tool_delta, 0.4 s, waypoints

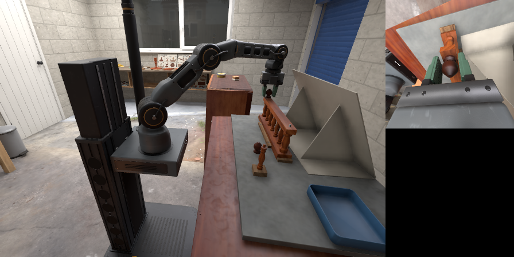R 379 236 867, 1 100 0, 98 -1 -19, 36. Base. Camera 398, 0 44 90, 100 0 0

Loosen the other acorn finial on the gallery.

R500500500500501521466 B500500500
